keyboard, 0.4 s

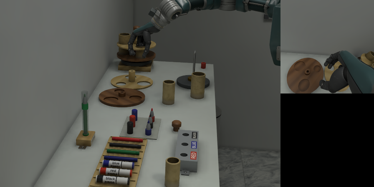R 2 539 1843, -15 96 -22, -83 0 56, 41, tips 15 18 125, 24 74 125, 6 75 125, -10 40 66, -22 39 59. Base. Camera 723, 1 36 93, 100 -2 0

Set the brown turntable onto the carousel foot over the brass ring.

> a50 f68 s30 e11
